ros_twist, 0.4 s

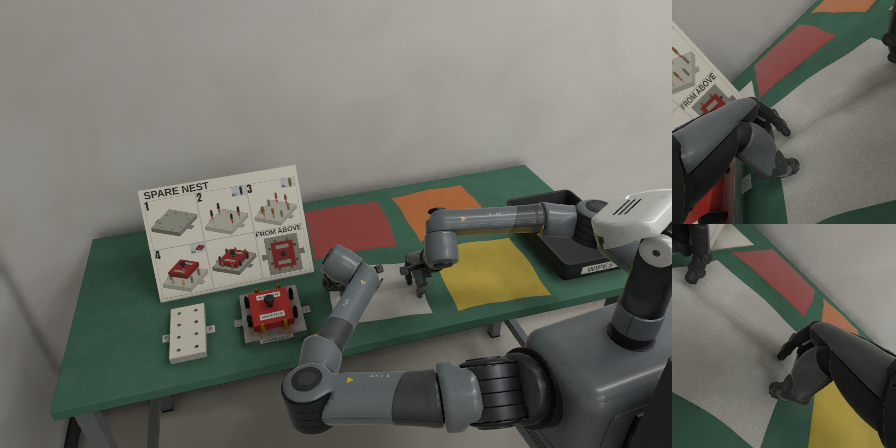R 579 98 837, 0 -1 -100, 99 -11 0, 22, tips 17 20 124, 26 73 125, 6 44 75, -13 40 67. L 620 294 837, 0 0 -100, -100 9 0, 22, tips 17 -19 124, 26 -73 125, 6 -44 74, -13 -40 66. Base. Camera -350 589 1778, 78 -24 -58, -33 -94 -6

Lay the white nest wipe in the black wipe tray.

right_twist: {linear: {x: 0.000, y: 0.000, z: -0.006}, angular: {x: 0.00, y: 0.00, z: 0.00}}
right_gripper: {position: 0.028}
right_thumb: {thumb_x: -0.001, thumb_y: -0.017, thumb_z: 0.000}
right_index: {index_x: 0.001, index_y: 0.015, index_z: 0.000}
right_middle: {middle_x: 0.000, middle_y: 0.000, middle_z: 0.000}
right_ring: {ring_x: 0.000, ring_y: 0.000, ring_z: 0.000}
left_twist: {linear: {x: 0.001, y: 0.000, z: -0.008}, angular: {x: 0.00, y: 0.00, z: 0.00}}
left_gripper: {position: 0.028}
left_thumb: {thumb_x: -0.001, thumb_y: 0.016, thumb_z: -0.003}
left_index: {index_x: 0.001, index_y: -0.016, index_z: 0.001}
left_middle: {middle_x: 0.000, middle_y: 0.000, middle_z: 0.000}
left_ring: {ring_x: 0.000, ring_y: 0.000, ring_z: 0.000}
cmd_vel: {linear: {x: 0.000, y: 0.000}, angular: {z: 0.000}}
